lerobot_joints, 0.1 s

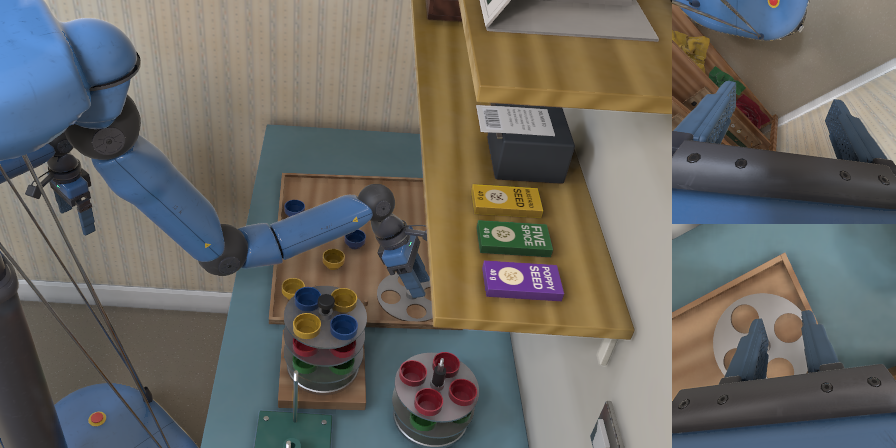R joints 21 22 79 -19 -78 -140, 592 -489 934, 24 -44 -87, -87 -49 1, 37. L joints -5 -43 139 0 -95 5, 181 207 906, 1 0 -100, 0 100 0, 94. Torso joints 761. Base. Camera -373 -1149 2085, 55 52 -65, 71 -70 5
{"right_j1.pos": 20.9, "right_j2.pos": 22.3, "right_j3.pos": 78.7, "right_j4.pos": -19.3, "right_j5.pos": -78.0, "right_j6.pos": -140.4, "right_grip.pos": 39, "left_j1.pos": -4.8, "left_j2.pos": -43.1, "left_j3.pos": 138.9, "left_j4.pos": 0.0, "left_j5.pos": -95.4, "left_j6.pos": 4.8, "left_grip.pos": 100, "t1.pos": 760.7, "forward.pos": 0.0, "left.pos": 0.0, "turn_left.pos": 0.0}

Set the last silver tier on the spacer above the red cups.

{"right_j1.pos": 17.5, "right_j2.pos": 24.4, "right_j3.pos": 72.6, "right_j4.pos": -20.4, "right_j5.pos": -74.8, "right_j6.pos": -137.0, "right_grip.pos": 39, "left_j1.pos": -4.9, "left_j2.pos": -43.1, "left_j3.pos": 138.9, "left_j4.pos": 0.0, "left_j5.pos": -95.4, "left_j6.pos": 4.8, "left_grip.pos": 100, "t1.pos": 760.7, "forward.pos": 0.0, "left.pos": 0.0, "turn_left.pos": 0.0}
